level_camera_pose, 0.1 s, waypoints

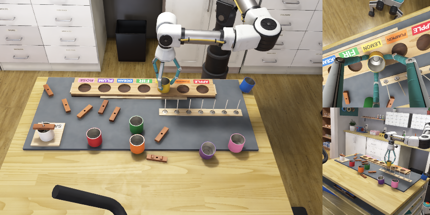R 41 894 1002, 0 100 0, 67 0 -74, 51, tips 0 -32 199, 28 16 199, -28 16 199. Base. Camera 1818, 2 72 69, 100 -3 0
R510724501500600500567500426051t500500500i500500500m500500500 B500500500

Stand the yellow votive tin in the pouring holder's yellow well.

R510725501500600500567500426036t500504499i495497499m505497499
